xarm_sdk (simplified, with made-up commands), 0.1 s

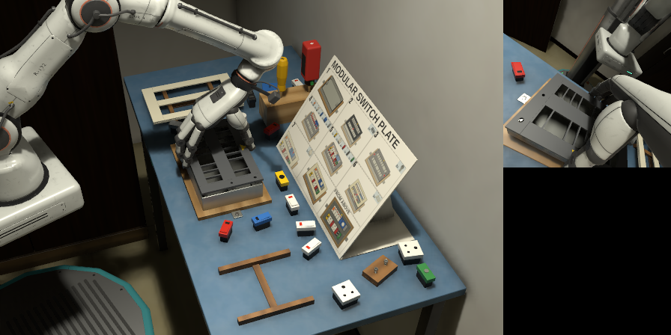R 524 -188 75, 2 -2 -100, -95 32 -2, 136, tips 21 -18 174, 30 155 174, 6 154 176, -18 154 171, -39 140 149. Base. Camera -160 -1231 1155, 45 59 -67, 79 -61 -1
arm.set_servo_cartesian([523.9, -188.0, 75.1, -178.6, -0.9, -108.9])
arm.set_gripper_position(850)
arm.move_thumb(21.3, -17.7, 174.0)
arm.move_index(30.1, 154.6, 174.1)
arm.move_middle(5.7, 153.8, 176.0)
arm.move_ring(-17.6, 153.8, 170.9)
arm.move_little(-38.9, 140.3, 149.3)
base.move(0.0, 0.0, 0.0)

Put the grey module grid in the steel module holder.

arm.set_servo_cartesian([523.9, -187.6, 70.6, -178.7, -0.7, -109.0])
arm.set_gripper_position(845)
arm.move_thumb(19.3, 21.3, 178.0)
arm.move_index(29.7, 127.1, 180.9)
arm.move_middle(5.7, 137.1, 178.0)
arm.move_ring(-16.9, 141.5, 173.9)
arm.move_little(-40.1, 145.1, 146.5)
